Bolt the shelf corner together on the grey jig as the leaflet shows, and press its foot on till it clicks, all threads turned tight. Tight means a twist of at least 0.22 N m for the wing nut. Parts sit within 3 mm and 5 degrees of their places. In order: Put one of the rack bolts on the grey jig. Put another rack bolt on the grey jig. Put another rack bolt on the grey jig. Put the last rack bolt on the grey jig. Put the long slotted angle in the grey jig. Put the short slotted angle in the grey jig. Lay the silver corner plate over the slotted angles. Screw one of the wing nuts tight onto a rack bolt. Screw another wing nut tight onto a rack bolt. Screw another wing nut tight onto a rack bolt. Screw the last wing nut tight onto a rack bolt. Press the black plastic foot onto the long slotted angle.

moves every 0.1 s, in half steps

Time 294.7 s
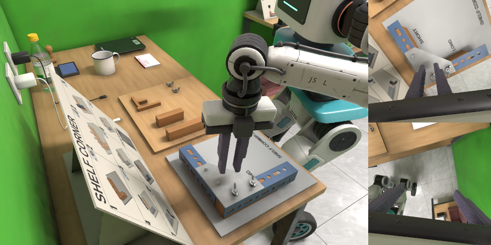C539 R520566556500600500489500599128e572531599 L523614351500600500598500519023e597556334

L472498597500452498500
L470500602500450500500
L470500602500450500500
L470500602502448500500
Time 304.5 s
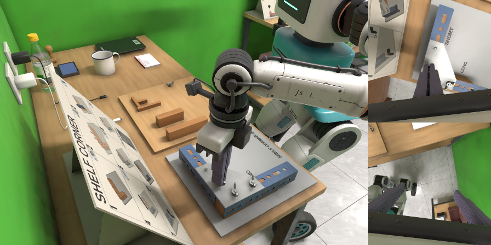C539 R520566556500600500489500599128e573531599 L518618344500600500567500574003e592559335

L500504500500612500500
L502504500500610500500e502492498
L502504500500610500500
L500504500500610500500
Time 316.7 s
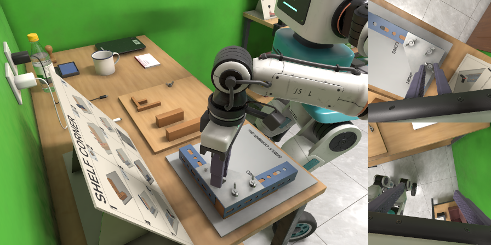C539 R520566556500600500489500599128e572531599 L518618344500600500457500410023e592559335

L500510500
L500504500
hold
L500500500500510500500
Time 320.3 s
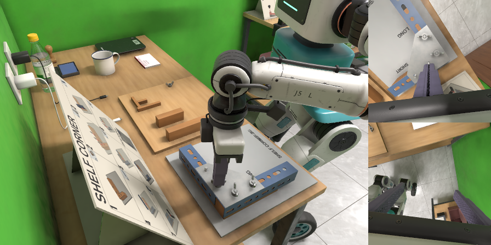C539 R520566556500600500489500599128e572531599 L518619344500600500502500400003e592558335

hold
hold
L500500500500500500520
hold
hold
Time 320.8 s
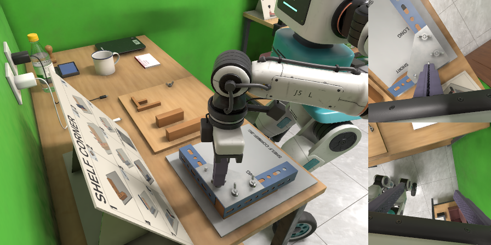C539 R520566556500600500489500599128e572531599 L518619344500600500502500400006e592558335

hold
L500500500
hold
L500498500500490500500
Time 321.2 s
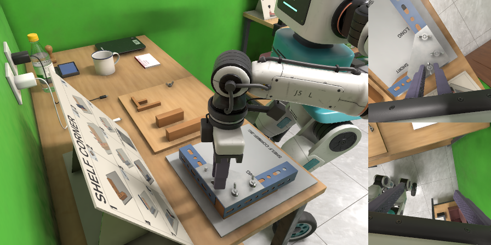C539 R520566556500600500489500599128e572531599 L518619344500600500503500400023e592558335

L500490500500450500500
L500482500500406500500
L500486500500386500500
L500494500500382500500
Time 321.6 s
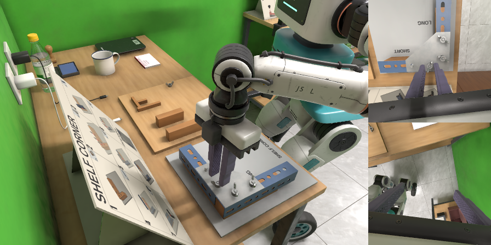C539 R520566556500600500489500599128e572531599 L518616344500600500567500425023e592558335

L500500500500382500500
L500500500500382500500
L500500500500382500500
L500500500500384498500e498496500
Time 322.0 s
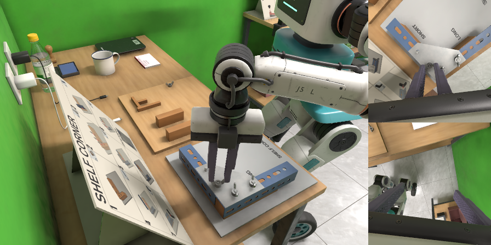C539 R520566556500600500489500599128e572531599 L518616344500600500600500506023e592558335

L500500500500384498500
L500500500500382500500
L500502500500382500500
L500500500500382500500
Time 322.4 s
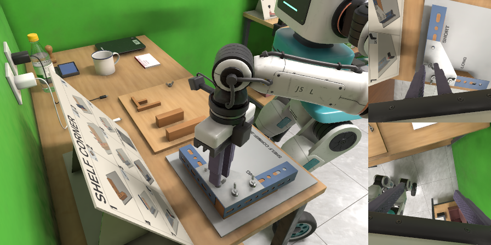C539 R520566556500600500489500599128e572531599 L518616344500600500558500581023e592558335

L500500500500382500500
L500500500500382500500e498496500
L500500500500382500500
L500500502500382500500
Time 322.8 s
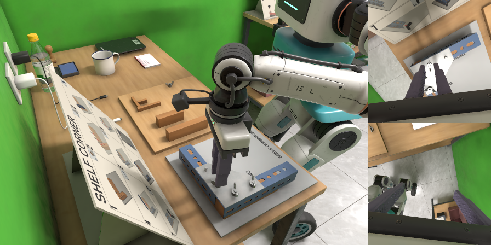C539 R520566556500600500489500599128e573531599 L518616344500600500473500596023e592558335

L500502502502384500500
L500500500502384500500
L500500500500382500500e500492498
L500500500500382500500
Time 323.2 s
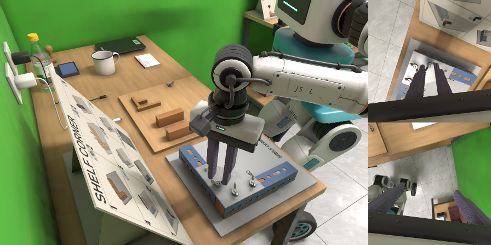C539 R520566556500600500489500599128e572531599 L518617344500600500408500539023e592558335

L500498498500382500500
L500500500500382500500
L500500500500382500500
L500500500500382500500
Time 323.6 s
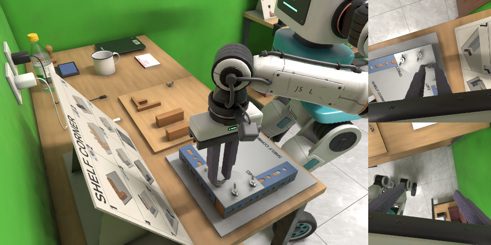C539 R520566556500600500489500599128e572531599 L518616344500600500412500452023e592558335

L500504500500382500500
L500506500500392500500
L500512500500432500500
L500516500500476500477
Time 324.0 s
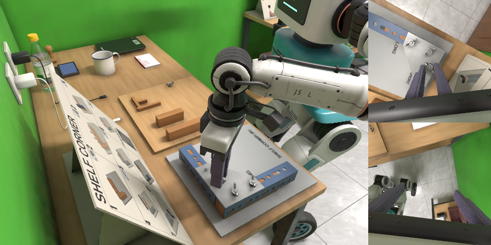C539 R520566556500600500489500599128e572531599 L518618344501600500458500409023e592559335

L500512500
hold
hold
hold
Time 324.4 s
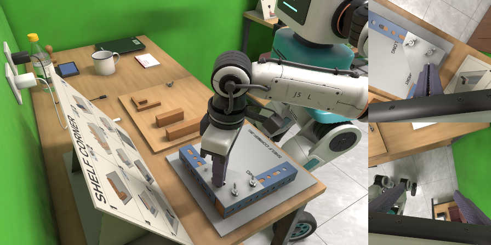C539 R520566556500600500489500599128e572531599 L518619344500600500458500409003e592560335

hold
L500500500500508500500
L500500500500550500500e500494500
L500500500500594500500
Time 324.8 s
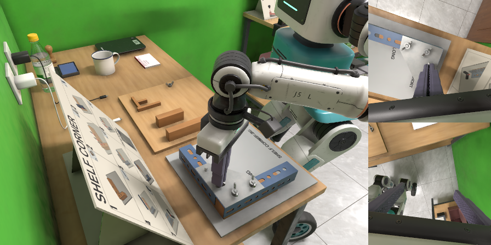C539 R520566556500600500489500599128e572531599 L518619344500600500436500424003e592559335

L500500500500614500500
L500500500500618500500
L500500500500618500500
L500500500500618500500e500492498
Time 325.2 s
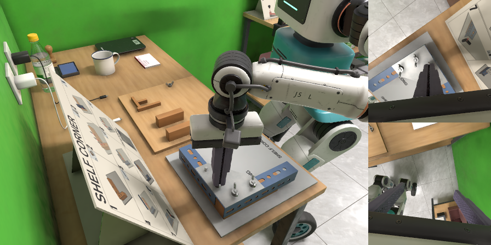C539 R520566556500600500489500599128e573531599 L518619344500600500400500502003e592559335

L500500500500618500500
L500500500500616500500
L500500500500618500500
L500500500500618500500
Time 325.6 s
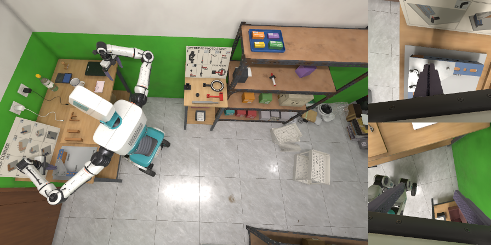C569 R364787461500600500542500591128e431753471 L252841281500600500489500599003e311780235

L500500500500618500500
L500500500500618500500
L501500502500618500500
L501500502498618501500e500494500
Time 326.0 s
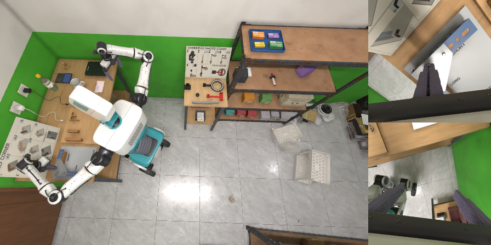C569 R364787461500600500542500591128e431753471 L252841281500600500571500571003e311781235

L500500500498618501500
L500500500500618500500
L500500500500618500500
L500500500500618500500
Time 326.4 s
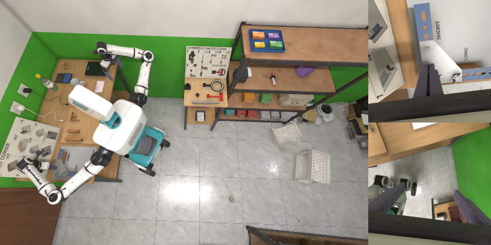C569 R364787461500600500542500591128e432752471 L252841281500600500599500489003e311780235

L500500500500618500500
L500500500500618500500e498496501
L500500500500618500500
L500500500500618500500
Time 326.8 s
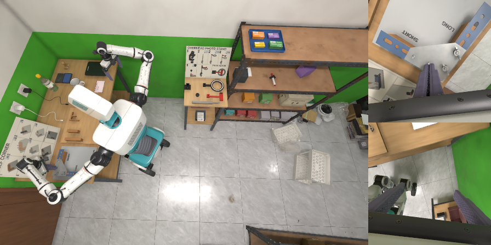C569 R364787461500600500542500591128e432752471 L252841281500600500554500416003e311780235

L500500500500618500500
L500500500500618500500
L500500500500618500500e502492496
L500500500500610500500
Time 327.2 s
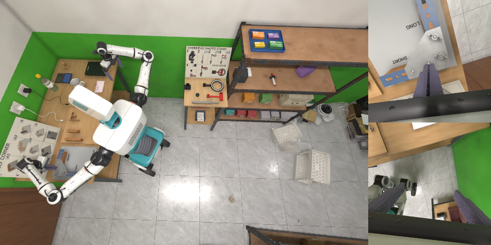C569 R364787461500600500542500591128e432752471 L252841281500600500468500405003e311779235

L500500500500568500500
hold
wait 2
L500500500500500500520
hold
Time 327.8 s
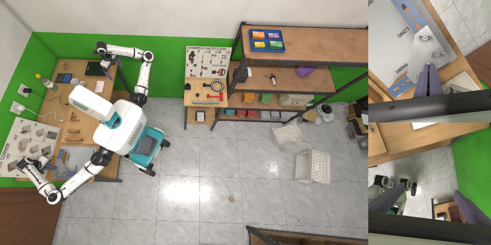C569 R364787461500600500542500591128e432752471 L252841281500600500450500413003e311779235

hold
hold
hold
hold
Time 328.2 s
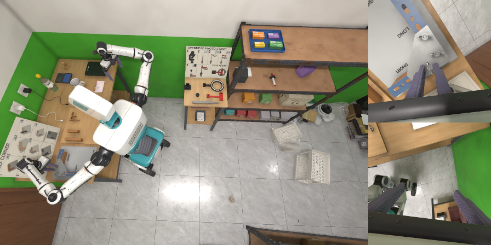C569 R364787461500600500542500591128e432752471 L252841281500600500450500413023e311779235

L500494500500474500500
L500482500500428500500
L500480500500396500500
L500490500500386500500
